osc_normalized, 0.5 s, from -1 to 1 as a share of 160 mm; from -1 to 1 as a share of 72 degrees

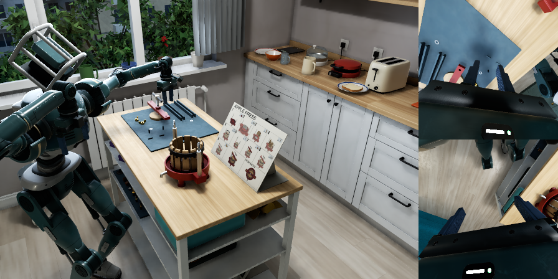R 249 -151 360, -1 0 -100, -1 100 0, 110. L 267 570 246, 1 -1 -100, -29 -96 1, 38. Base. Camera 1099 -1024 1000, -30 82 -49, 94 34 -1

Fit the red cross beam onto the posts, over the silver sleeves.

[0.000, 0.000, 0.000, 0.000, 0.000, 0.000, -1.00, -0.495, 0.569, -0.095, 0.001, 0.004, -0.131, 0.27, 0.000, 0.000, 0.000]
